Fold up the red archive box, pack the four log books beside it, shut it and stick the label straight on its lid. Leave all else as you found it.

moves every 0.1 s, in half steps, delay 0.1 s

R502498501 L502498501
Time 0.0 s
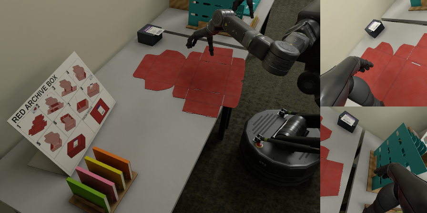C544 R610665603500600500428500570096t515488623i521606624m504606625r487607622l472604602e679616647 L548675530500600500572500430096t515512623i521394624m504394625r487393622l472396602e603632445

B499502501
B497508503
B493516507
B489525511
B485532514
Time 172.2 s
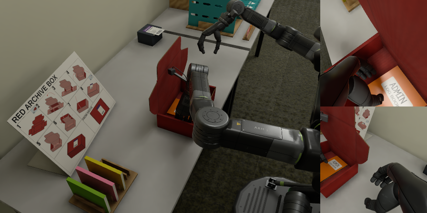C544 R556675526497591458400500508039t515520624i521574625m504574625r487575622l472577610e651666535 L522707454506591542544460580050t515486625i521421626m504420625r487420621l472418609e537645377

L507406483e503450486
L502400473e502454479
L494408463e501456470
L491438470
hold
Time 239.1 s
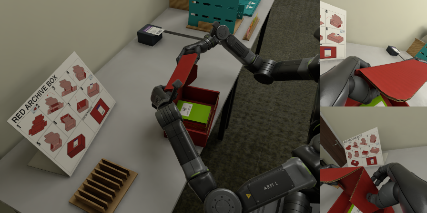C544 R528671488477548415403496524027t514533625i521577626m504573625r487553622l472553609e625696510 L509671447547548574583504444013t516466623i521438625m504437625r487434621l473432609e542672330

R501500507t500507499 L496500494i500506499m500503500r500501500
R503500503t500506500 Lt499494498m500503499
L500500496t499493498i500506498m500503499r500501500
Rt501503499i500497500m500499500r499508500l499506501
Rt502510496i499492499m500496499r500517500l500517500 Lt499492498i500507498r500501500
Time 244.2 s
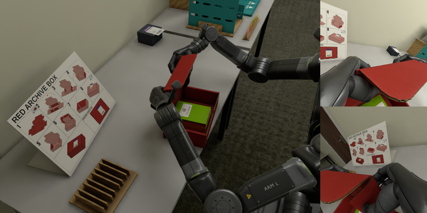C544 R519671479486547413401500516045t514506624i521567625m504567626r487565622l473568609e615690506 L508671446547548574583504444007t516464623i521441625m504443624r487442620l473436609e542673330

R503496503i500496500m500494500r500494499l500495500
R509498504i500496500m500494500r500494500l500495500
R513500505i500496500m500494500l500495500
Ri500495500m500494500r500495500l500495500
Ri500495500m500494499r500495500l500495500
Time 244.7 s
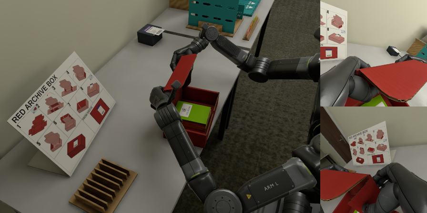C544 R520671480486547413401500516037t515507624i521561625m504557626r487556622l473560609e616691507 L508671446547548574583504444007t516464623i521441625m504443624r487442620l473436609e542673330

Ri500495500m500499499l500495500 Lt497478491
Ri500495500r500500499
Rt500510500i500499500m500497499r500498499l500497500
Rt501521498i500495497m501494498
Rt502531496i499489495m501491497r501497499
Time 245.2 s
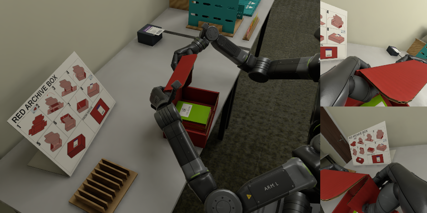C544 R520671481486547413401500516033t515507624i521556626m504556626r487553622l473553609e616691507 L509671446547548574583504444008t515464623i521441625m504443624r487442620l473436609e542673330

Rt503530494i499485493m501489495r501494498
Rt502521495r501494498 L500500500
Rt501518495i499483494m501487495r500498499l500497500
Ri499484495m501488496
Rt500518494i498483494
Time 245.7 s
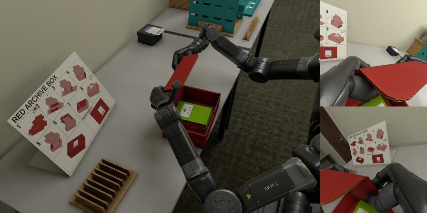C544 R520671480486547413401500516002t516531622i521549623m504548624r488547620l473551609e616691507 L509671446548548574583504444007t515464623i521441625m504443624r487442620l473436609e542673330

R504496506500502500500t500521493i498483492 L496500505500502500500
R504498512500504500500 L493500512500504500500
R504498517500506500500 L492500518
R503498519500506500500 L492500520500506500500
R502498520500506500500 L493500521499506502500
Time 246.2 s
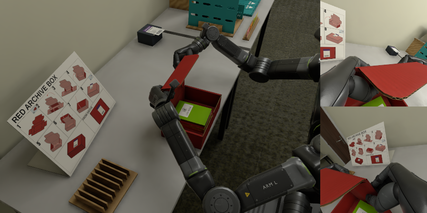C544 R520671482484547413402500518001t516529623i520546624m503544624r488548620l473549609e617691507 L508671448549547573582504443007t515464623i521441625m504443624r487442620l473436609e541673333

R502498520500506500500 L493500521499506502500
R503498519500506500500 L494500519
R505498519500506500500 L492500518502504501500
R503498519500506500500 L492500518502506501500
R503498519500506500500 L492500518
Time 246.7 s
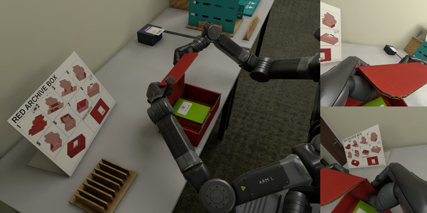C544 R520671486480547414403500523001t516528623i520546624m503544624r488548620l473549609e618691508 L506671453552547571579504439007t515464623i521441625m504443624r487442620l473436609e539673339

R503498519502506501500t499523493 L492500518499504502500
R503498519502506501500 L493500517499504502500
L495500511
R503498508500502500500 L498500506
hold
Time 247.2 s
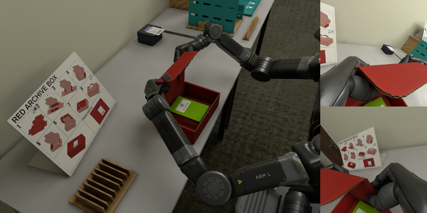C544 R520671489475547415404499528001t516529624i520546624m503544624r488548620l473549609e620692510 L504671457555547569577504436007t515464623i521441625m504443624r487442620l473436609e538674345

hold
Rt498523492m502493496
R509498499503500508500 L508502497503500508500
R523500492511500520500 L520504489511500520500
R534500486518500529500 L529508482518500531500
R537502483520500534500 L534510480520500536500
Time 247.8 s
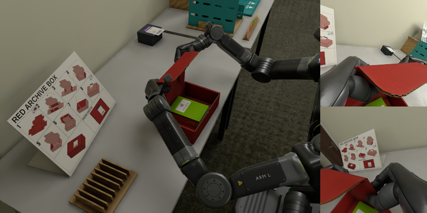C544 R521671489472548417404494528001t516529624i520546624m505545625r488548620l473549609e622694509 L505671456553548570576510436007t515464623i521441625m504443624r487442620l473436609e539675343

R537504483520498534500 L534512481520500536500
R535508484520498534500e547542496 L531514482520500536500e525538461
R535510484520500534500 L531516482520498536500
R535514484520500536500 L530520484522498537500
R534516486520500534500 L528522484522500537500
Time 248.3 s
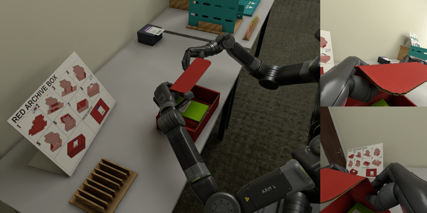C544 R529672484458552426411462525001t516529624i520546624m505545625r488548620l473549609e632704508 L513673452538549578569542440007t515464623i521441625m504443624r487442620l473436609e545684333

R532518485520498534500 L528524485522500537500
R531520487522500535500 L525526487520500536500
R529524486522500537500 L524528488520498534500
R523518490516500528500t497523491m500494496 L518522488516498528500
R515510495508498516500 L509514493510498517500
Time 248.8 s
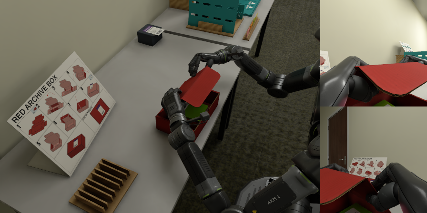C544 R535676480442549435426434516001t516529624i520546624m505545625r488548620l473549609e643714503 L519678448525544586552569450007t515463623i521441625m504443624r487442620l473436609e555699331

hold
R501500503
hold
Lt497484494i500512496m500505498
L499498497t499495498i500504498m500502499
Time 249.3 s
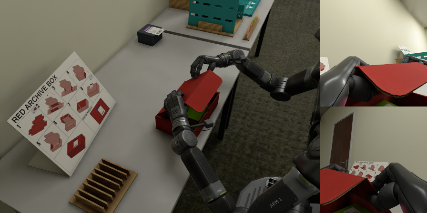C544 R537677480439547436431429513001t516529624i520546624m505545624r488548620l473549609e646716501 L521680447522542588547575453007t515464623i521441625m504442625r487442620l473436609e559704332

L498498495t500501500i500499500m500499500r500499500l500499500
L496494488t500501500m500499500r500498500l500498500
L493488475t499502500i500499500m500498500r500497500l500497500
L490476457t499502500i500499500m500498500r500497500l500497500
L489470443t500505500i499495500m500494500r500494500l500495500
L487466436t500512500i500489500m500489500r500489501l500490500e504480458
